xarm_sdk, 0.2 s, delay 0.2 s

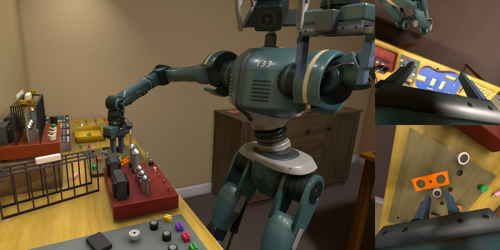R 417 -426 39, 0 0 -100, 88 48 0, 33. L 252 332 408, 0 0 -100, 0 100 0, 110. Base. Camera 767 612 437, -54 -80 -25, -83 56 2
right.set_servo_cartesian([417.2, -426.4, 39.2, -179.7, -0.1, 118.4])
right.set_gripper_position(255)
left.set_servo_cartesian([252.1, 331.9, 408.4, -180.0, 0.1, -179.9])
left.set_gripper_position(850)
base.move(0.0, 0.0, 0.0)

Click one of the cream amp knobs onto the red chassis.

right.set_servo_cartesian([416.4, -426.9, 24.1, -179.7, 0.0, 118.4])
